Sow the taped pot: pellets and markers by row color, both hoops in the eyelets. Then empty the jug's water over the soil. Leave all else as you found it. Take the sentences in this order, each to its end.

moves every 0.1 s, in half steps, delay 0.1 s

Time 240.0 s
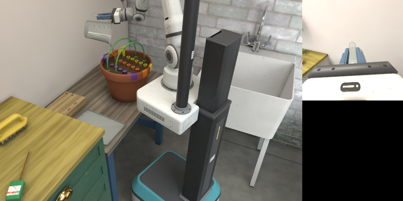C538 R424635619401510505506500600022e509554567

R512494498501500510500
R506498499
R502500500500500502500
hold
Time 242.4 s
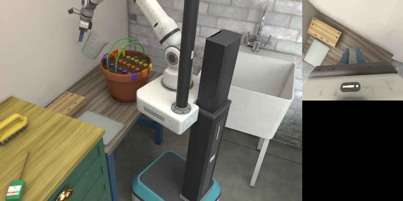C538 R391676626469595494481500598022e476575575

R503570536511444476500
R508578541513444478500
R513586545513444480500
R519594548515444482500
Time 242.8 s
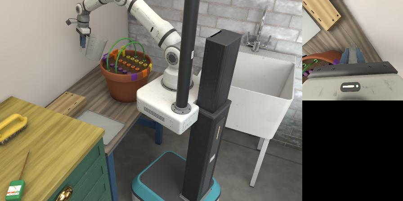C538 R392691634488599492443500582022e466592583

R526598551518444483500
R532604552520444485500
R538606551520444487500
R544606550523444489500
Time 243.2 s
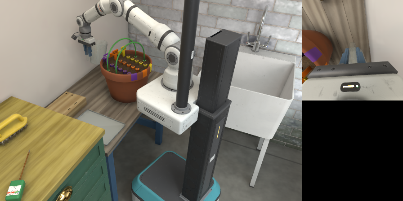C538 R397712644501600502416500554022e461608589

R549602545523448491500
R550596539521452493500
R547588531519460495500
R536574523516470498500
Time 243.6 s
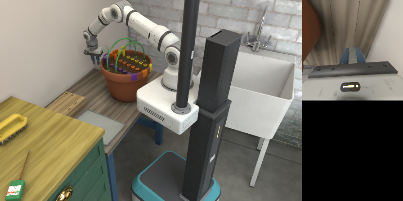C538 R407732653504599516402500520022e460617593

R526558512512480500500
R515542508508488501500
R510532502
R504522501502498500500
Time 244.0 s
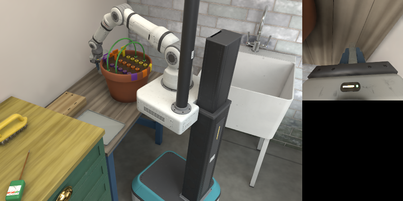C538 R412744655501597523400500507021e461622595

R502514502
hold
R500500500502500500500
hold
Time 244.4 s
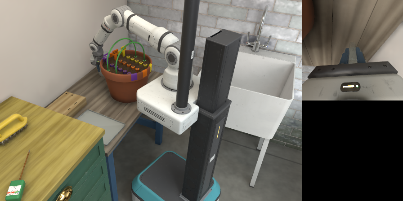C538 R412747655501597524400500506022e460624596

hold
hold
hold
hold
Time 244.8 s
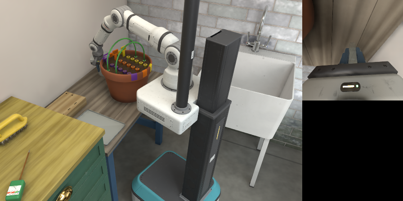C538 R412747655501597524400500506022e460624595

R498496502
hold
hold
hold
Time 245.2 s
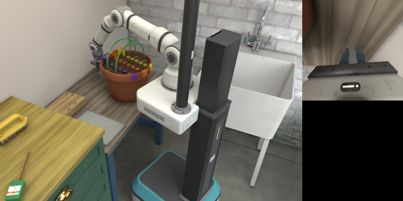C538 R412747655501597524400500506022e460624595

R502500500500500500528
hold
R500498500
hold
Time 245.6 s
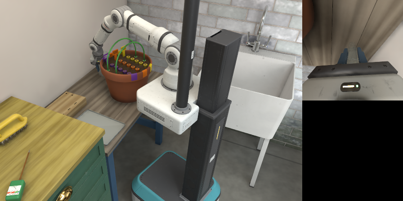C538 R412747655501597524400500506034e460624596

hold
hold
R502496500
R502486498
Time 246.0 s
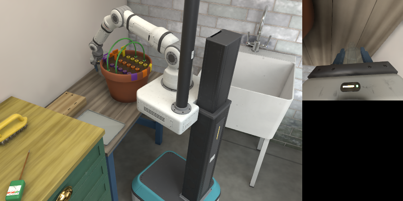C538 R412747655501597524400500506050e460624595

R500470498
R500450498
R500432498
R501416496
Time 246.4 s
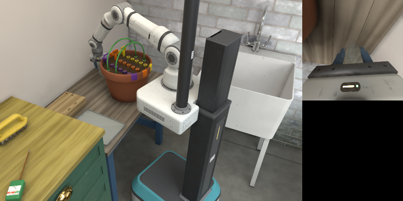C538 R412739655501597524400500506050e461620595

R501408494
R501400494
R501398492
R501402492
